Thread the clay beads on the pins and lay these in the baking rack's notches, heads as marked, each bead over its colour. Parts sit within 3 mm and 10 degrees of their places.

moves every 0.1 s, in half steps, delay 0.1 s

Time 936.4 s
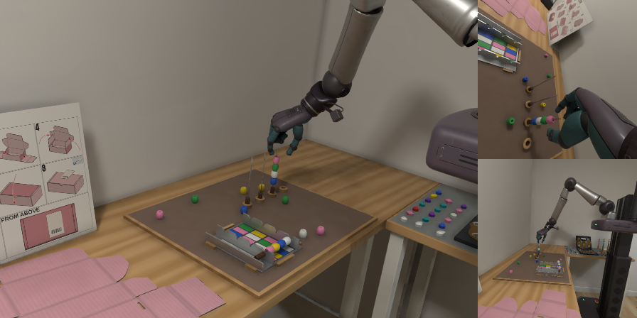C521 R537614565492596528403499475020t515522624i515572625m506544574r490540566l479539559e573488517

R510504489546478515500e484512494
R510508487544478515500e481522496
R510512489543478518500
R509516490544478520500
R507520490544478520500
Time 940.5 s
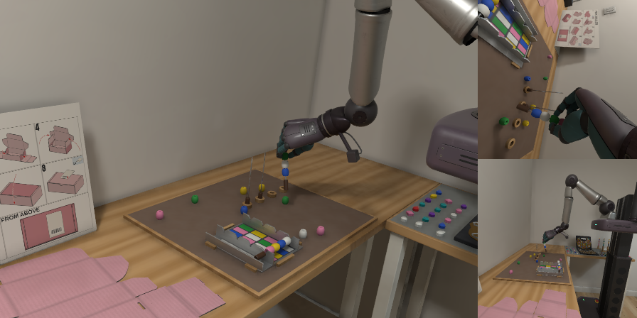C521 R539611549480574564404500471005t516533624i516561625m507544564r490541557l479541551e568485510

R491500441460534494500r500502499
R490504439460534494500
R488506439459534496500
R487508440460534498500
R487510442461534500500
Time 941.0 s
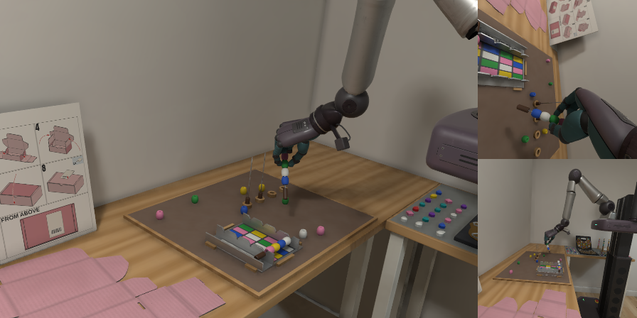C521 R537612537497590544400500494005t516533624i516561625m507545563r490543556l478542551e571477505

R486512443460534503500
R485514441460534505500
R485516441459534507500
R485518441460534509500
R487520442460534509500
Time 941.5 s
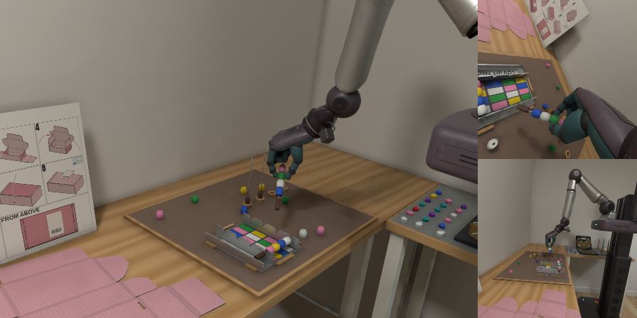C521 R534615524503598518402500518005t516533624i516561625m507545563r490543556l478542551e572477507

R487522442461534511500
R487524442462534513500
R487526442462534517500
R490530443462534519500
R492538447463536521500
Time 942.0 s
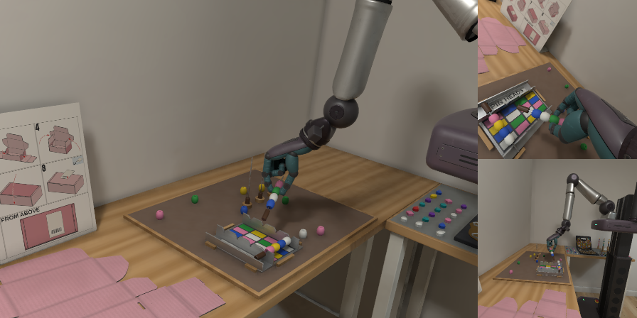C521 R531620512496600492408500540005t516533624i516561625m507545563r490543556l478542551e574482514

R492546449465536520500
R492560453468534521500
R495568459472530521500
R497566469479522516500
R500554480486514513500
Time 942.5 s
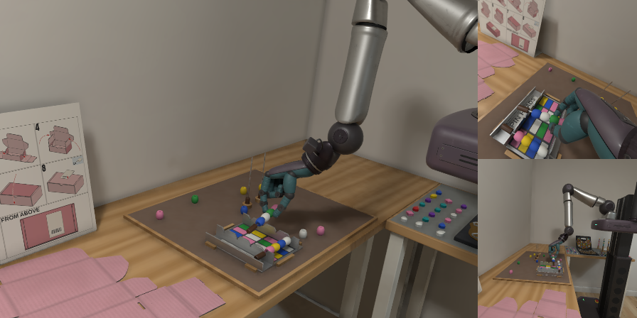C521 R528630501479594472420500560005t516533624i516561625m507545563r490543556l478542551e574499525

R502534490
R502516495497504503500
hold
hold
R502500499
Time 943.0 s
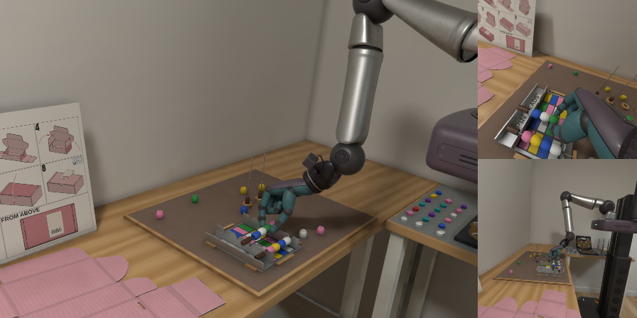C521 R528637498472591468424500565005t516533624i516561625m507545563r490543556l478542551e574510530

hold
hold
hold
hold
R503500501
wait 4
R504504500497502503500
R506512499494504505500
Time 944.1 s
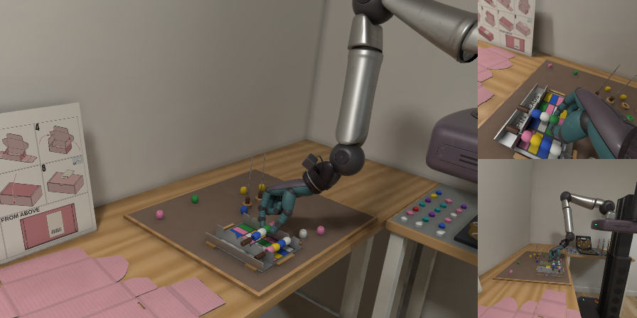C521 R528637498472591468424500566005t516533624i516561625m507545563r490543556l478542551e574510530

R506520499
R504522500
R504522498
R502518499
R504512498
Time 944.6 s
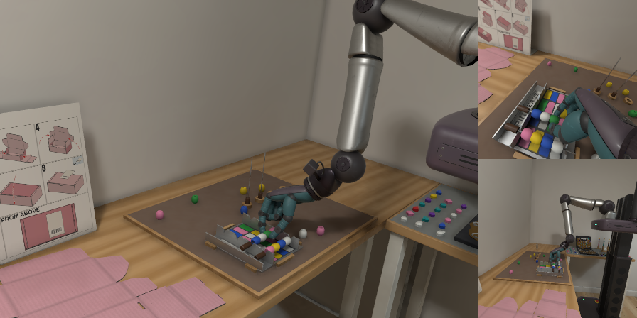C521 R528641498470589466426500567005t516533624i516561625m507545563r490543556l478542551e576515532

hold
hold
hold
R502498499t501510497i501492498
R502496499t500503499i500497499
Rt500499500i500501500
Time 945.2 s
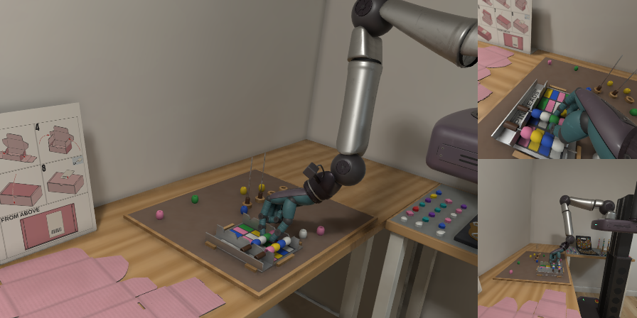C521 R528642498470589466426500567005t516533624i516561625m507545563r490543556l478542551e576517532

R500494500t500497500i500503500
R500490500t500497500i500503500
R502484499
R502472499504498498500t500497500m500500502r500499502l500498502
R502464499506496495500i500501500m500498507r500498506l500498505
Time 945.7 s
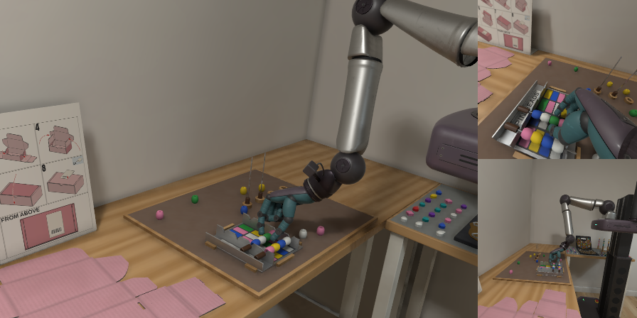C521 R528641498470589466426500567011t515529624i515565625m507545563r490543556l478542551e576516532

R502462499m500498507r500499504l500499504
R502470499i500501500m499500505r500497504l500499503
R502480499m499500502r500498504l500500502
R502490499m500500502
Rm500500502l501500502
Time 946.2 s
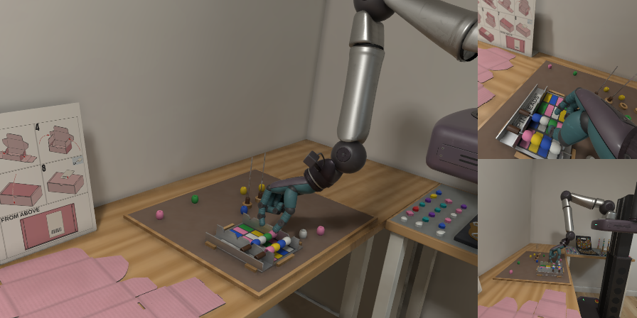C521 R528635498472591468425500566013t515528624i515567625m506544570r490540562l478539556e575508529

Rm500500502r500500502
Rm500500502l501500502
Rm500500502r500501501
R503498501t500493500i500506500m500500502r500501501l500500502
R505498511500504500500
R510498526502508499500
R518496555502516499500
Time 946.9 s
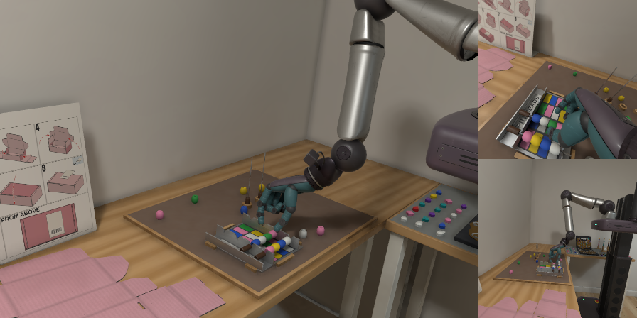C521 R528635499472591468425500566019t515523624i515571625m506543574r490540566l479539560e575508529

R527496584502524499500
R536496611502532499500
R540496629503536497500
R543498641503540497500
R542502643503540497500
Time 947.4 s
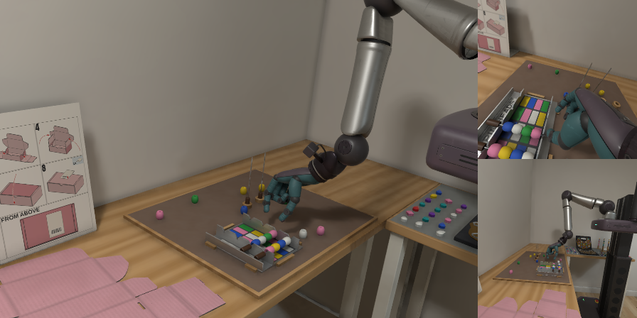C521 R533634515469591474436500577022t515521624i515573625m506543574r490540566l479539560e582505534

R542508643503542497500
R541514641503542497500
R538518634501538497500
R536522620501534497500
R529518594501526497500
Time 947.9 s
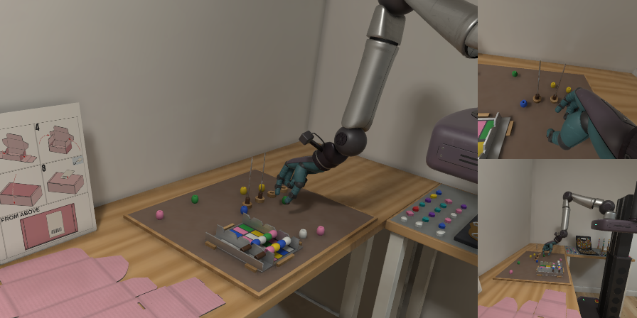C521 R540636543465592484460500592022t515521624i515573625m506543574r490540566l479539560e590505538

R522514565502518499500
R512506536502512499500
hold
R502500505
R503500501
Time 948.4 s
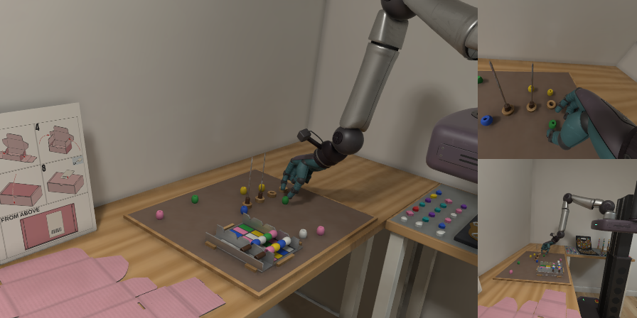C521 R544639557464593490472500596022t515521624i515573625m506543574r490540566l479539560e592507540

hold
hold
R502514499t500505500i500496500
R501526497
R501532497
R502528499t500504500i500496500
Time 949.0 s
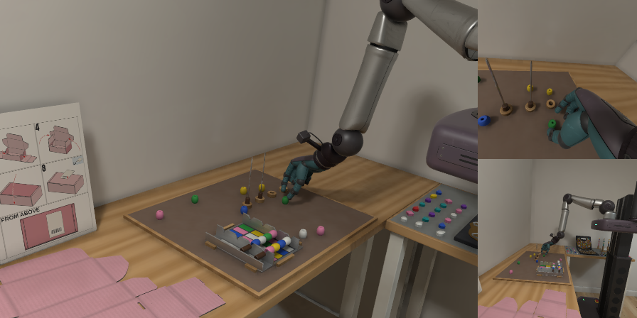C521 R544641557464593490472500596018t515524624i516570625m506543574r490540566l479539560e592509540

Ri500496500
Rt500503500
R502502499t500503500i500496500
Rt500503500i500496500
Rt500504500i500496500
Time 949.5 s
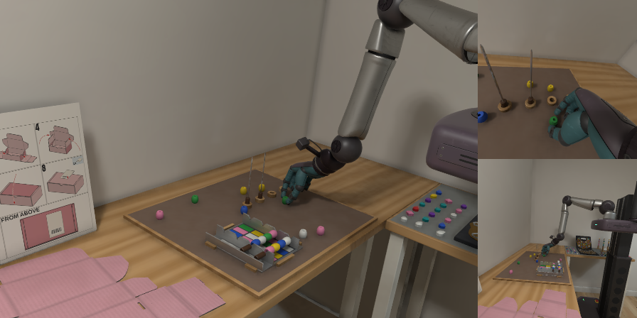C521 R544644557464593490472500596011t515528624i516566625m506543574r490540566l479539560e592512541

Ri500496500
Rt500504500i500495500
Rt500502499i500497499
Rt500508498i501492497m500500498r500500498l500500498
R499498498t501514495i502487495m500500497r500500497l501500497
